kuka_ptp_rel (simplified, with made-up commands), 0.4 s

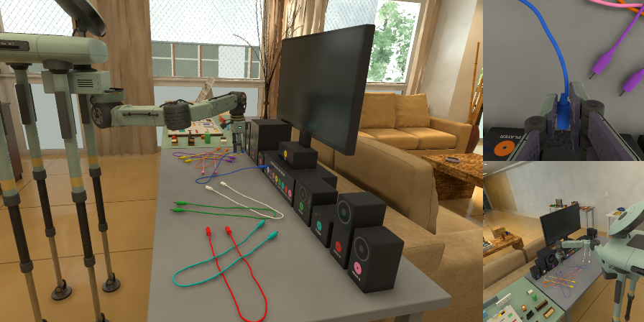R joints 45 95 -84 90 92 -93 42, 796 1 82, 6 0 -100, -6 100 -1, 12. Torso joints 599. Base. Camera 482 -1355 487, 23 92 -32, 97 -23 4

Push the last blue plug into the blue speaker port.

PTP_REL {A1 -12.08, A2 1.00, A3 -0.90, A4 -2.58, A5 0.71, A6 0.50, A7 10.31}
GRIP(0.0)
SET_torso({t1 -1.0})
